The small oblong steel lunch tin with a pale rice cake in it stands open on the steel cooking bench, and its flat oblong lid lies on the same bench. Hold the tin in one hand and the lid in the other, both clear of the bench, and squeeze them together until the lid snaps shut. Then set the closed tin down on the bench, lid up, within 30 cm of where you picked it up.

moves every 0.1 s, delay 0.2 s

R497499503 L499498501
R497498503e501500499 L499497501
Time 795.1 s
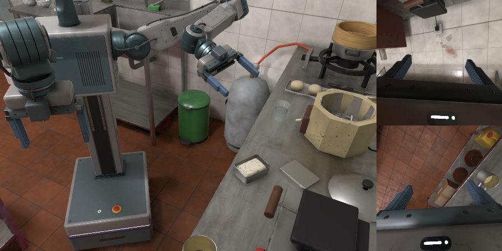C538 R433605369500600500599500516110e385581440 L540608434563530428577483561110e546589555

R497493503e501496499 L499492501e500494499
R498486502e501489499 L498485501e500487499
R498478502e501481499 L498477502e501479499
R498471503e501478498 L498470502e499471499
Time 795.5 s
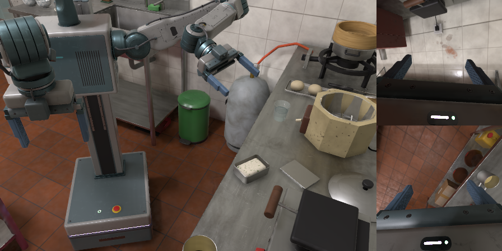C538 R433604369500600500599500516110e385580440 L540607434563530428578483561110e546589555

R497465503e501477497 L498465502e497463501
R497464503e500476498 L499463501e496460501
R497467502e500475499 L499465501e497465500
R498469502e500473500 L499467501e499469500
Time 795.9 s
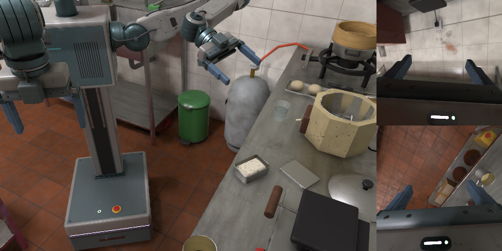C538 R433594370500600500599500516110e385573440 L540597434563530428578483561110e546579555

R498471502e500473500 L499470501e501473499
R499470502e500472500 L499470501e500471499
R498470502e500472500 L499470501e500471499
R498470502e500472500 L498469501e500470499
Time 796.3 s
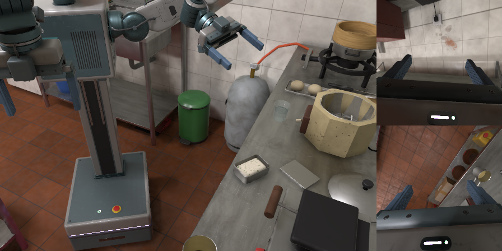C538 R433583370500600500599500516110e385563439 L540586434563530428578483561110e545568555

R497470502e500472500 L498469501e500471499
R497470502e500472500 L498469501e500471499
R498472502e500472500 L499471501e501474499
R498475502e501471501 L499475501e503480498
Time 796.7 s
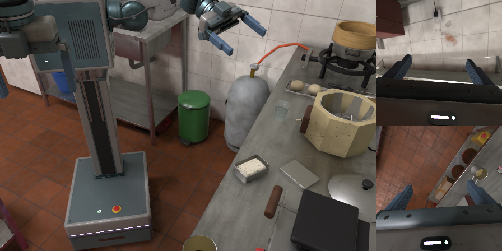C538 R433573369500600500599500516110e385553439 L540576434563530428578483561110e545558555

R498481503e501473502 L499481502e505487497
R498489503e500482502 L499488502
Re500493501
L498497501
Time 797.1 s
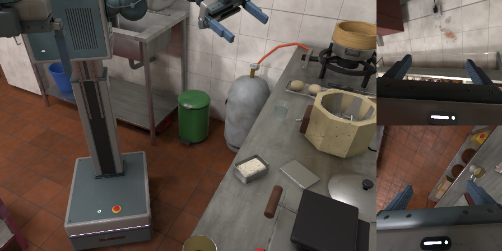C538 R433565369500600500599500516110e385543440 L540568434563530428577483561110e546550555

hold
hold
hold
L499498502
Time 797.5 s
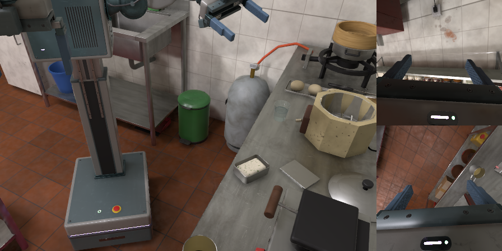C538 R433565369500600500599500516110e385541440 L540568434563530428578483561110e546549555

L501499502500499501500
L508502501499497503500
L518506500499494508500
L530512500498490514500
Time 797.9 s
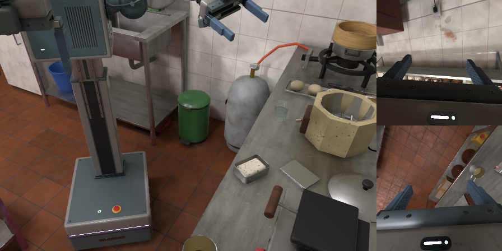C538 R433565369500600500599500516110e385541440 L540568434563530429577483561110e546549555

L543520501497486520500
L552531503497482526500
L559543504497479531500
L561556506498477536500
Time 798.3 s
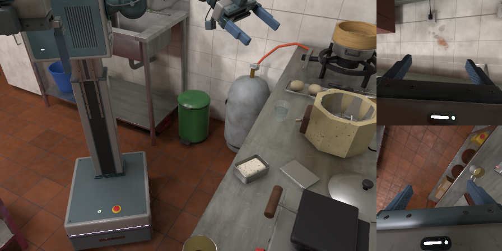C538 R433565369500600500599500516110e385541440 L551573434565540436571498570110e548555554

L558570508499475541500e508563486
L550583510499475544500e506571483
L540595511501474547500e502575482
Re500502500 L527603512502475549500e497572479
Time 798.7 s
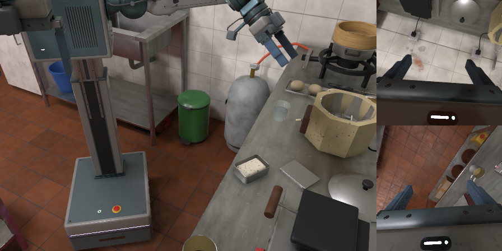C538 R433565369500600500599500516110e385541440 L572593435557566451544525586110e552573550

L513608511503476550500
L498608509504478550500
L485604506504480548500
L474596504505482546500
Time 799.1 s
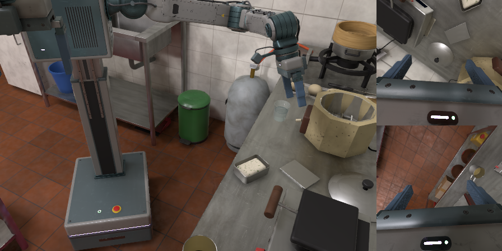C538 R433565369500600500599500516110e385540440 L582629438522591466498536593110e552597544

Re501500500 L467585502505485542500
L464573501505487538500
L465560501504489532500
L468548501503491526500
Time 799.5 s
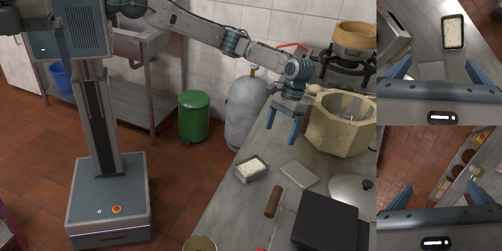C538 R433565369500600500599500516110e385542440 L574662439477593472463519591110e546619536

L474534501502494519500
L482521500502497512500
L490509501501498506500
hold
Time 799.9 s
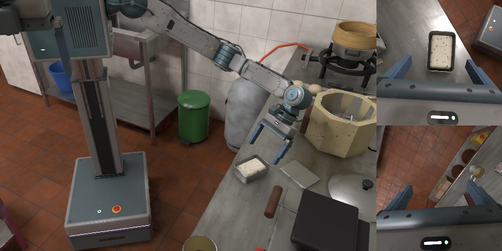C538 R433565369500600500599500516110e385541440 L564679438453584471451502587110e540632531

hold
hold
L499498501
hold
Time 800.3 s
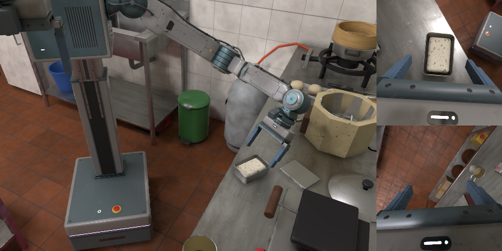C538 R433565369500600500599500516110e385541440 L562680438451582471450500587110e539634530

L498497501
hold
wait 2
R497499504500500500484 L496502500500500500484
L494507498
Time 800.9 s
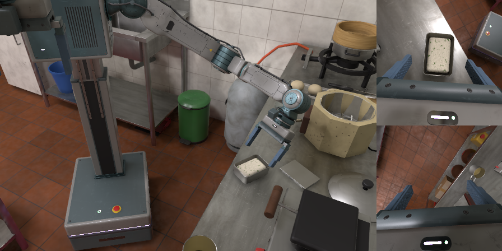C538 R433565369500600500599500516110e385541440 L562680438451582471450500587110e539633530

R497500503 L491513496
Re500501501 L489516495500501500500
L488517495
L488517495
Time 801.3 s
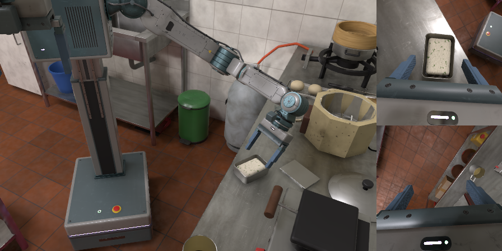C538 R433565369500600500599500516097e385542440 L561683437451582471450500587094e538635529

L489515496
L490514497
L494508498
hold
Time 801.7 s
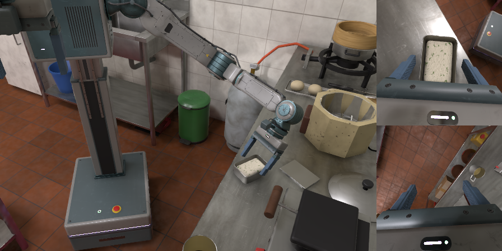C538 R433565369500600500599500516094e385542440 L557689435450582472451500587094e535639527

hold
L499498501500500499460
L499498501500500500460
L499498501500500500460
hold
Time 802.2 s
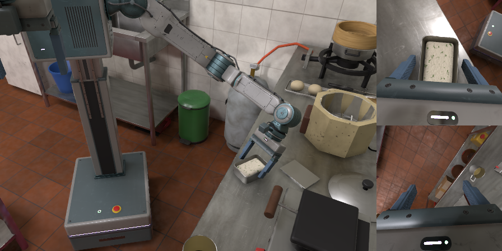C538 R433565369500600500599500516094e385542440 L556691435450582472451500587094e534641527

L498498501500500500460
L498498501500500500490
R496499502499500499500 L498497501500500500490
R495499494498502495500e496516490 L498490501500500500490
R493500485497504489500e492531480 L496482500
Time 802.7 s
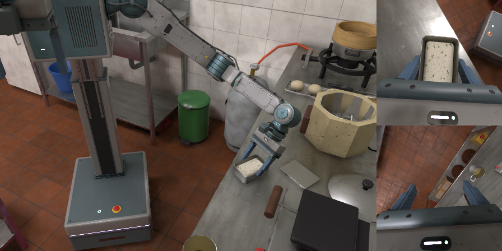C538 R433565369500600500599500516094e385542440 L556691435450582472451500587074e534641526

R493511478499507484500e487549473 L489471497
R494524474502508482500 L477465492
R500538479506509482500 L462467486500501500500
R505546486510509483500 L450475481499502500500
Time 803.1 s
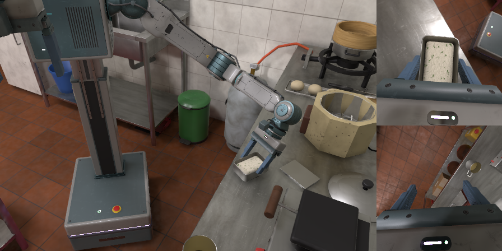C538 R433565365509600498599491512094e383550434 L555687435450582472451500587074e535640528

R509552496514508485500 L441484477499502500500
R510555501516507486500 L438490475499502500500
R511557506518507487500 L436492475
R510557509518507488500 L436492475500502500500
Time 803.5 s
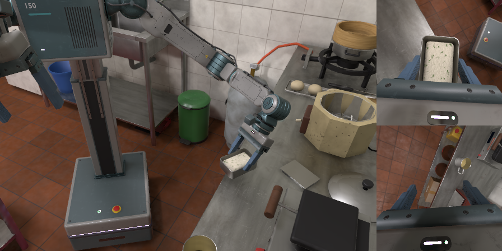C538 R434580358529596506596471500094e378564428 L540679429450582473452500588074e533641528

R509556511519507489500 L436491475
R508555514519507490500 L436491475500502501500
R507553515520507490500 L436491474
R507552517520508490500 L435492475500502501500
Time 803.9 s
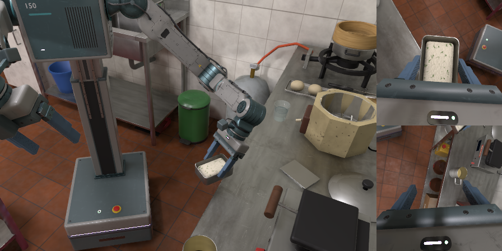C538 R438597359542589520591460487094e377580425 L522677421450583474453500588074e524651520

R506550517520508490500 L436492474
R504549517520508491500 L435492475499502500500
R502547517521508491500 L436492474499502500500
R501545518521509492500 L436492475
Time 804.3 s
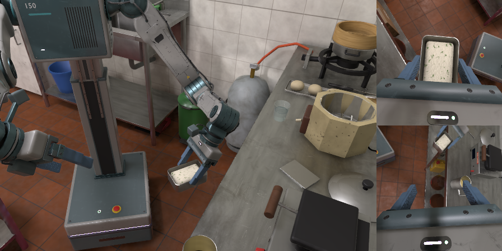C538 R442618364556574537583455467094e375595425 L497675411449582475455499589074e510661509

R500544519521509492500 L436492475500502500500
R500543519520509492500 L437492476
R498542518521509492500 L441492477500502500500
R497541518521509492500 L448493480
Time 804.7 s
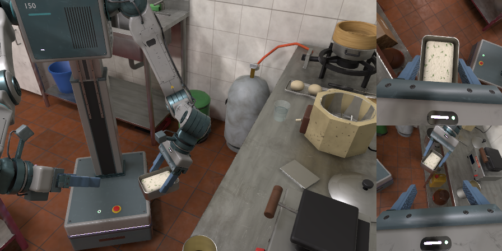C538 R443635369567558547574457448094e372610427 L476674402449582476457500590074e491667497

R495540518521509493500 L459494484
R494539518520510493500 L469495489
R493538518520510493500 L482496494
R491537518521510493500
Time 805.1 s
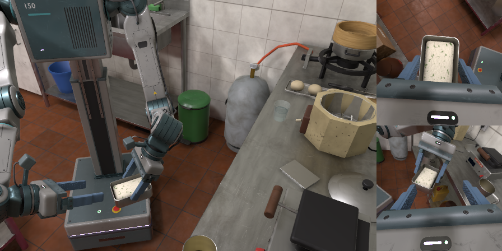C538 R443650374576538552564466431094e368623431 L457672395448582477459500591074e473669487

R489536518521510493500
R488536518521510494500
R488533517519509494500
R488529515517508495500
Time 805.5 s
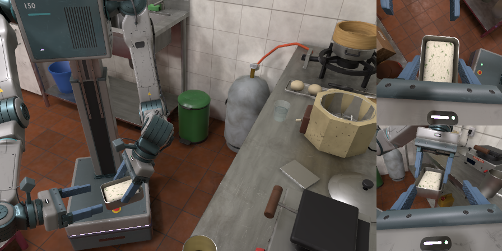C538 R441661379584522550554478419094e364638438 L453672393448582477459500591074e468668485

R489522512514506496500
R491516510511505497500
R494508506
hold
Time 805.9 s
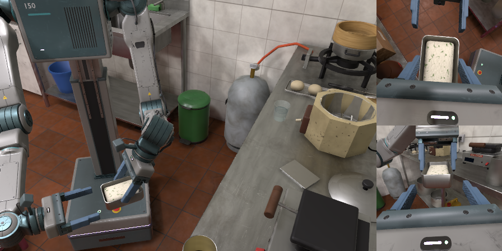C538 R437674385590504543543496410094e360648445 L453672393448582477459500591074e468668485

hold
hold
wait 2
R499497502
R499496503
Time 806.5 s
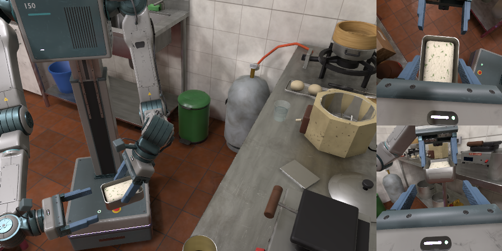C538 R435677386591500541541500409094e359651447 L453672393448582477459500591074e468668485

hold
R499497503
hold
hold
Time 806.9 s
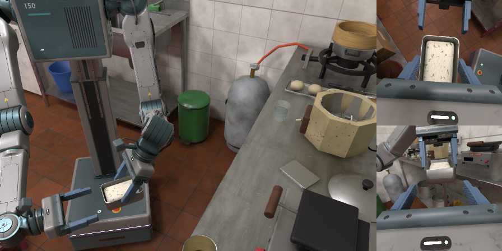C538 R435676386591501541541500409094e359651448 L453672393448582477459500591074e468668485

R504498504
R510499507
R520499511
R527499513
R535498516
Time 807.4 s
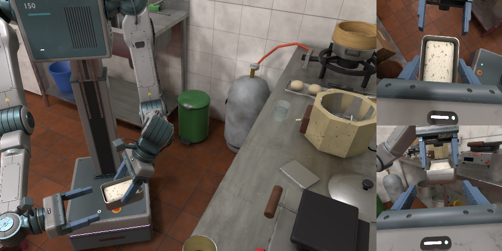C538 R436676386591501541541500409094e360652448 L453672393448582477459500591074e468668485

R539499518
R539499518
R535499516
R527499513
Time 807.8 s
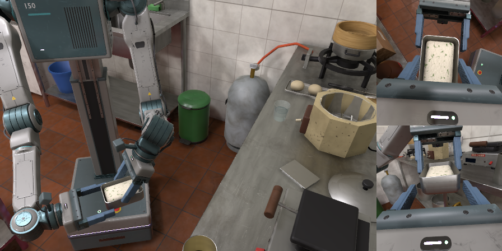C538 R448676391591501541541500409094e366652451 L453672393448582477459500591074e468668485

R519498510
R511498507
hold
hold
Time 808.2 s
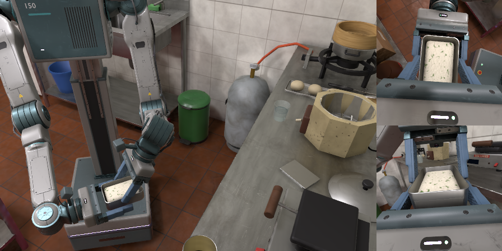C538 R458677395591501541541500409094e372650452 L453672393448582477459500591074e468668485

R498498501500500500460
R498498501500500500460
R498498502500500500460
R498498502500500500460
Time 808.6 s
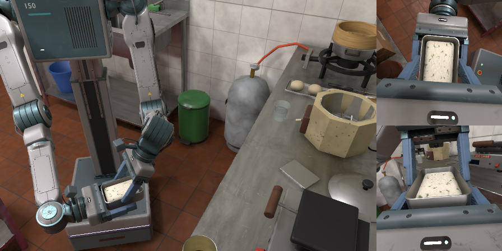C538 R460677396591501541541500409094e373650453 L453672393448582477459500591074e468668485

R498498502500500500490
R499498502500500500490
R499498502500500500490 L499498501500500500518
hold
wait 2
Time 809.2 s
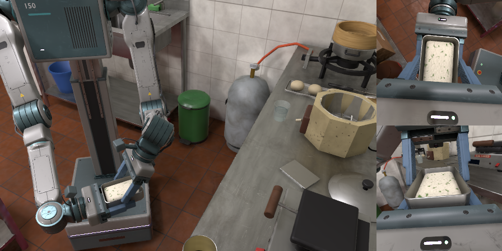C538 R460677396591501541541500409075e373650453 L453672393448582477459499591074e468668485

L499497501
R498497501 L501491502
L504483503
L511472506499499500500
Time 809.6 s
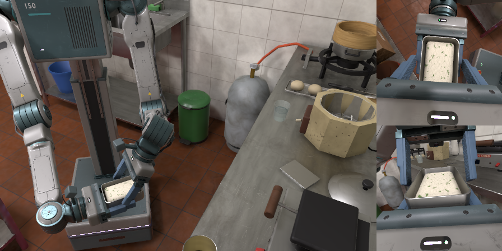C538 R460677396591501541541500409075e373650453 L453671393448582477459499591092e469668485

L519466508499496500500
L536471512500490500500
L550480516500483500500
L562490519500479501500
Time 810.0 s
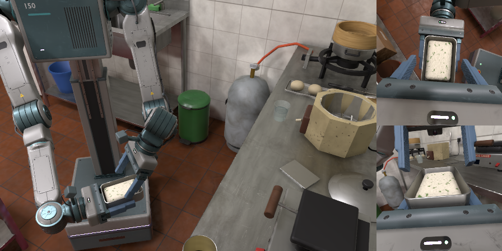C538 R460677396591501541541500409075e373650453 L455666394448582476458500591092e473667484

L567494520499476501500
L568498520499476501500
L567500519499476500500
L566504520500476500500
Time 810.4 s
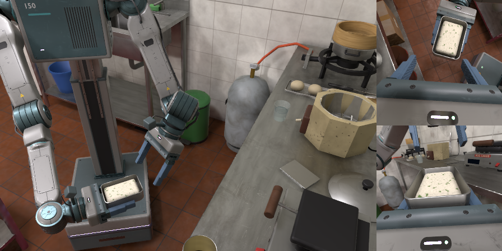C538 R460677396591501541541500409075e373650453 L476659399454582465439500579092e492665493

L567506520500476500500
L567509520500476500500
L568511520499476500500
L567513520499476500500
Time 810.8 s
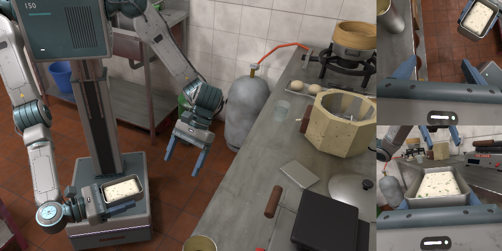C538 R460677396591501541541500409075e373650453 L499661405466581453419500558092e513659511

L567514521499476500500
L566514521499476500500
L567514521499476500500
L567515521499476500500
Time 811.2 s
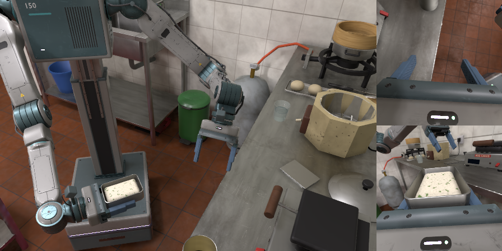C538 R460677396591501541541500409075e373650453 L523665412480581445406500533092e528648528

L567516521499477499500
L566517521499477499500
L566517522499477499500
L566518522500476500500
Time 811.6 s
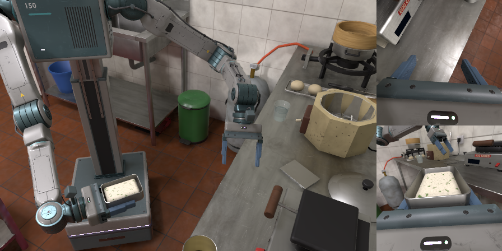C538 R460677396591501541541500409075e373650452 L546671418496580441400499506092e537637541

L566518523500476500500
L566518522500476500500
L565518523499477499500
L561517521499478499500
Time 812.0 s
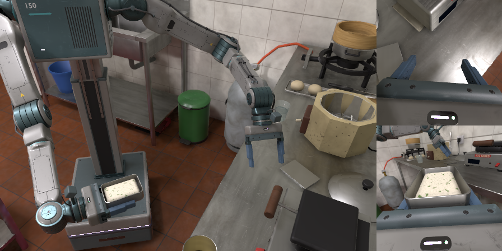C538 R460677396591501541541500409075e373650452 L569678425513580441402499478092e540630546

L554515520499481499500
L542511516500485499500
L530508512500489499500
L516503507500493499500
